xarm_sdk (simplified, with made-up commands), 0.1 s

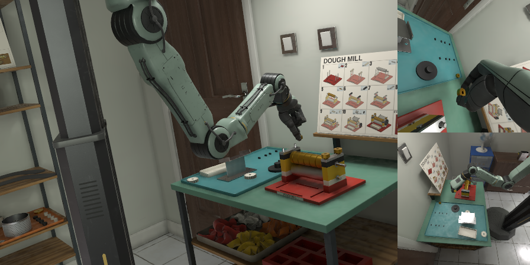R 616 340 913, 30 -12 -95, 44 90 3, 9, tips 20 37 148, 21 76 150, 8 55 76, -14 52 67. Base. Camera -1 -1158 1300, 16 97 -20, 97 -19 -16
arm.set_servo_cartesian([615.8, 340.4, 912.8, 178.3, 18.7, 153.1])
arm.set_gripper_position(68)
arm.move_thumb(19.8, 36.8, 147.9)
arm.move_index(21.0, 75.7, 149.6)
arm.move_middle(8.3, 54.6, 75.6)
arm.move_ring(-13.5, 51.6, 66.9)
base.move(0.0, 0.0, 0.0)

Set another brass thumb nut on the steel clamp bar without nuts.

arm.set_servo_cartesian([590.4, 299.8, 924.6, 179.2, 17.9, 159.9])
arm.set_gripper_position(0)
arm.move_thumb(21.1, 48.7, 144.6)
arm.move_index(22.8, 63.3, 146.2)
arm.move_middle(8.3, 54.6, 75.5)
base.move(-0.1, 0.0, 0.0)
